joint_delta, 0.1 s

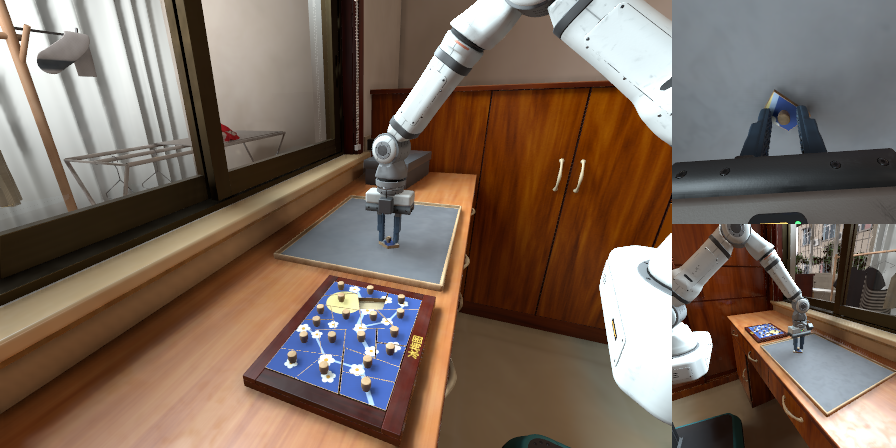R joints 6 42 102 0 37 74, 600 -57 29, -1 0 -100, -99 -17 1, 26. Torso joints 485. Camera 289 633 369, 53 -76 -37, -83 -56 -3

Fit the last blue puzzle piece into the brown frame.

R500500499500500500474
